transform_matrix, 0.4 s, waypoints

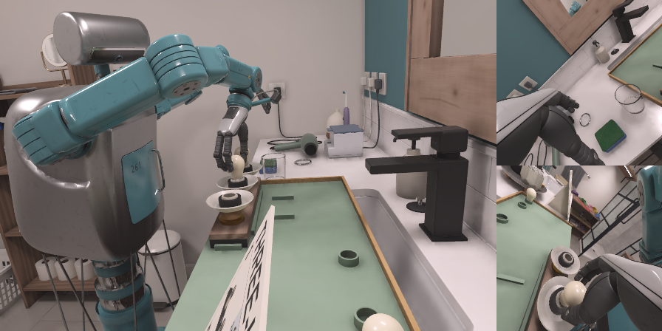R 424 -62 152, -1 0 -100, -45 -90 0, 52, tips 15 13 125, 24 80 125, 6 80 126. L 428 333 226, 0 0 -100, -100 0 0, 96, tips 15 12 123, 21 -106 124, 4 -106 125. Base. Camera 567 -836 368, -14 95 -28, 99 11 -9
right matrix: 0.895 -0.446 -0.006 0.424 -0.446 -0.895 0.002 -0.062 -0.007 0.000 -1.000 0.152; gripper: 0.052; thumb: 0.015 0.013 0.125; index: 0.024 0.080 0.125; middle: 0.006 0.080 0.126
left matrix: 0.001 -1.000 -0.001 0.428 -1.000 -0.001 0.000 0.333 0.000 0.001 -1.000 0.226; gripper: 0.096; thumb: 0.015 0.012 0.123; index: 0.021 -0.106 0.124; middle: 0.004 -0.106 0.125
base: 0.000 0.000 0.000

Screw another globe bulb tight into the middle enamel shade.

right matrix: 0.874 -0.486 -0.006 0.424 -0.486 -0.874 0.003 -0.062 -0.006 0.000 -1.000 0.151; gripper: 0.048; thumb: 0.015 0.016 0.125; index: 0.024 0.078 0.125; middle: 0.006 0.077 0.126
left matrix: 0.000 -1.000 0.000 0.428 -1.000 0.000 0.000 0.333 0.000 0.000 -1.000 0.226
